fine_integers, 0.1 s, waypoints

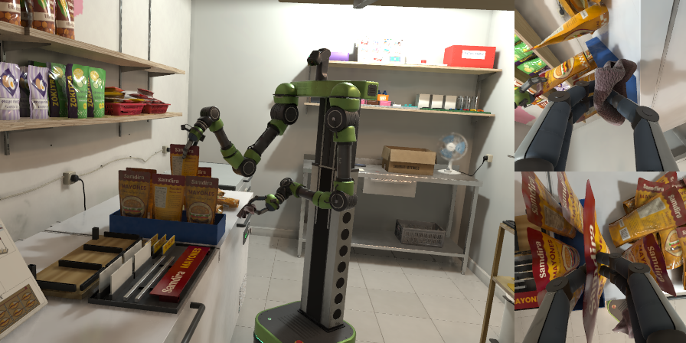R 661 -229 1202, 31 -29 -91, -68 -73 0, 0, tips 0 -9 147, 12 2 145, -12 4 147. L 351 -103 952, 94 -30 -14, 3 51 -86, 0, tips 0 12 145, 12 -6 147, -12 -5 147. Base. Camera 1457 1576 1477, -55 -82 -17, -83 55 6
66100,-22923,120188,27162,-10705,5996,0,0,-937,14700,1151,206,14516,-1152,375,14746,35148,-10299,95233,-6574,16990,-9909,47,0,1187,14525,1151,-642,14688,-1152,-498,14672,0,0,0

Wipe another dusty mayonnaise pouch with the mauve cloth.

71083,-21411,120526,26857,-11306,5974,0,0,1234,13638,1151,-791,14032,-1151,-1134,13998,35096,-10245,95289,-6582,16986,-9908,0,0,-1072,13285,1152,1318,13686,-1151,1288,13814,4,-4,1
